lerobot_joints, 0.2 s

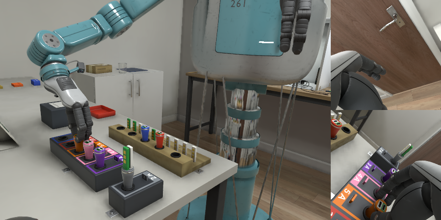R joints 43 39 -40 53 93 -64 -78, 514 -326 84, -1 5 -100, 42 91 4, 21, tips 16 29 124, 25 65 126, 6 65 125. L joints 72 31 -72 121 39 -98 77, 464 92 310, 0 0 -100, -100 0 0, 96, tips 15 12 123, 21 -106 124, 4 -106 125. Torso joints 360. Base. Camera 947 70 313, -89 -36 -28, -39 92 4
{"right_j1.pos": 43.0, "right_j2.pos": 39.4, "right_j3.pos": -39.9, "right_j4.pos": 53.1, "right_j5.pos": 93.4, "right_j6.pos": -64.0, "right_j7.pos": -78.0, "right_grip.pos": 22, "right_thumb_x.pos": 15.8, "right_thumb_y.pos": 29.2, "right_thumb_z.pos": 124.1, "right_index_x.pos": 25.1, "right_index_y.pos": 65.2, "right_index_z.pos": 125.6, "right_middle_x.pos": 6.3, "right_middle_y.pos": 65.2, "right_middle_z.pos": 125.2, "left_j1.pos": 72.1, "left_j2.pos": 31.4, "left_j3.pos": -71.6, "left_j4.pos": 120.8, "left_j5.pos": 38.6, "left_j6.pos": -98.5, "left_j7.pos": 76.7, "left_grip.pos": 100, "left_thumb_x.pos": 15.2, "left_thumb_y.pos": 12.0, "left_thumb_z.pos": 123.1, "left_index_x.pos": 21.2, "left_index_y.pos": -105.7, "left_index_z.pos": 124.2, "left_middle_x.pos": 4.1, "left_middle_y.pos": -106.2, "left_middle_z.pos": 125.3, "t1.pos": 359.9, "forward.pos": 0.0, "left.pos": 0.0, "turn_left.pos": 0.0}

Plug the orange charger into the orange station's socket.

{"right_j1.pos": 42.1, "right_j2.pos": 41.8, "right_j3.pos": -39.7, "right_j4.pos": 59.2, "right_j5.pos": 92.9, "right_j6.pos": -64.2, "right_j7.pos": -73.6, "right_grip.pos": 36, "right_thumb_x.pos": 15.8, "right_thumb_y.pos": 22.4, "right_thumb_z.pos": 124.1, "right_index_x.pos": 24.7, "right_index_y.pos": 71.5, "right_index_z.pos": 125.6, "right_middle_x.pos": 6.3, "right_middle_y.pos": 72.3, "right_middle_z.pos": 125.2, "left_j1.pos": 72.1, "left_j2.pos": 31.4, "left_j3.pos": -71.6, "left_j4.pos": 120.8, "left_j5.pos": 38.6, "left_j6.pos": -98.5, "left_j7.pos": 76.7, "left_grip.pos": 100, "left_thumb_x.pos": 15.2, "left_thumb_y.pos": 12.0, "left_thumb_z.pos": 123.1, "left_index_x.pos": 21.2, "left_index_y.pos": -105.7, "left_index_z.pos": 124.2, "left_middle_x.pos": 4.1, "left_middle_y.pos": -106.2, "left_middle_z.pos": 125.3, "t1.pos": 360.0, "forward.pos": 0.0, "left.pos": 0.1, "turn_left.pos": 0.0}
